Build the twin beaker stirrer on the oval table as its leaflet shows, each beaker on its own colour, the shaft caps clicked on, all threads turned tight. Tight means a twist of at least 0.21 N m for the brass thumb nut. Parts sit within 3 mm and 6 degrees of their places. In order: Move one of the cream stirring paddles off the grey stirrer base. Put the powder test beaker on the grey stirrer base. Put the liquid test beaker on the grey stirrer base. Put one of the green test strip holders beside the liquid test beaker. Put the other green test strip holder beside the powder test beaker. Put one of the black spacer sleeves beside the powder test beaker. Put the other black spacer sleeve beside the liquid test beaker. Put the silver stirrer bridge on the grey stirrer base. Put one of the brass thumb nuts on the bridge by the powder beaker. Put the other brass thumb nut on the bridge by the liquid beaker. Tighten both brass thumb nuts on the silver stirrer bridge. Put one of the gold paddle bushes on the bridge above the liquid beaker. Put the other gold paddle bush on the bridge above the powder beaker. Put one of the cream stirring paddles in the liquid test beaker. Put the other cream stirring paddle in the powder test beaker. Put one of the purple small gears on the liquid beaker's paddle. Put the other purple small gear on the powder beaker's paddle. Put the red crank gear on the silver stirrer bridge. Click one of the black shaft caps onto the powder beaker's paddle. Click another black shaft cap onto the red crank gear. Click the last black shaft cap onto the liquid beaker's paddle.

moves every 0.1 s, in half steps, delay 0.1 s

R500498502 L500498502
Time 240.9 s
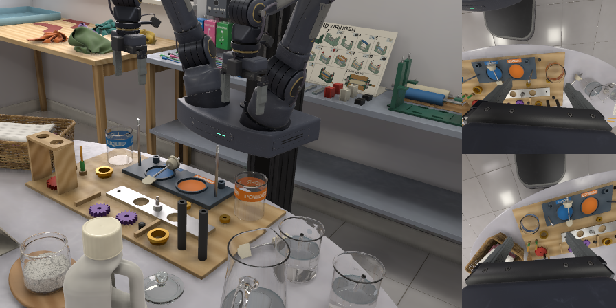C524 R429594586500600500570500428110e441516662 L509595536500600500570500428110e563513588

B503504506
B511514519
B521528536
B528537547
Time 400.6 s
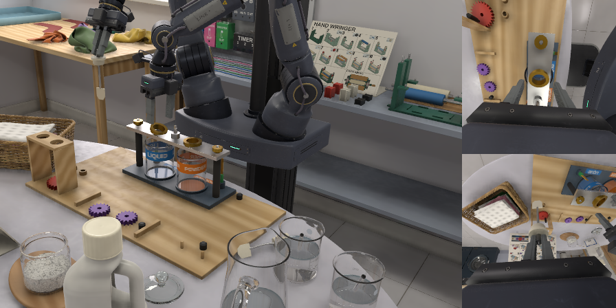C524 R404581598479587455591500458009e450526695 L453616564492600503560502580061e524516569

hold
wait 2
R504496498
R506496498 L504498498
hold
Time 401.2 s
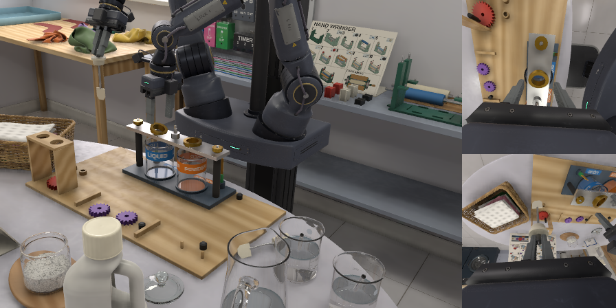C524 R404581598479587455591500458009e450526695 L453616564492600504560502580061e524516569

hold
hold
L502514500
L502530500502500502500
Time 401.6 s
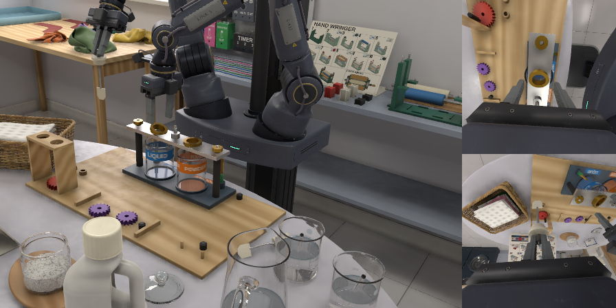C524 R404580598479587455591500458009e450526695 L453616564492600504560502580061e524516569

L502536500
L502530500
L502516500
L504506500
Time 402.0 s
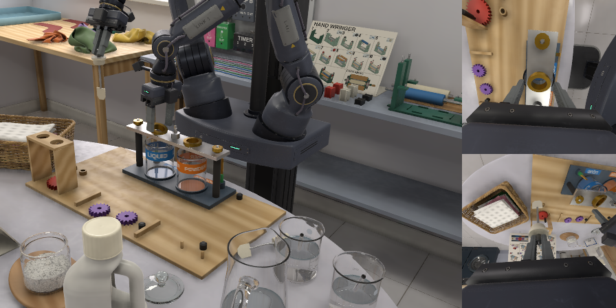C524 R404580598479587455591500458009e450526695 L453623564492600505560501580061e521518568

hold
L504498502500500500460
L502498502500500500460
L502498502500500500460
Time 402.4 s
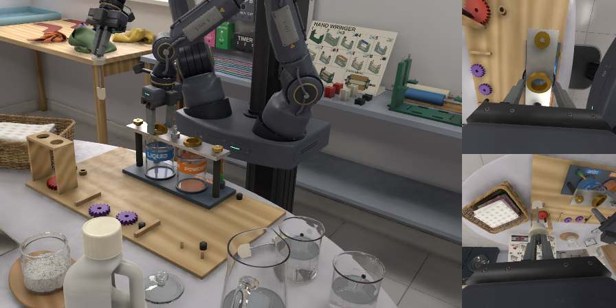C524 R404580598479587455591500458009e450526695 L453623564492600505560501580061e521518568

hold
L502498500500500500460
L502498500500500500490
L502498500500500500490
L502498500500500502490
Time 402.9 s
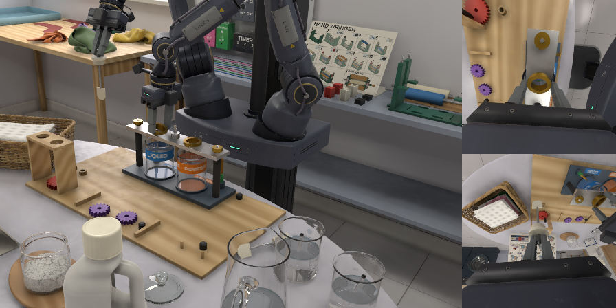C524 R404580598479587455591500458009e450526695 L453623564492600505560501580049e520518568

hold
hold
hold
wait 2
L504478500498500496500
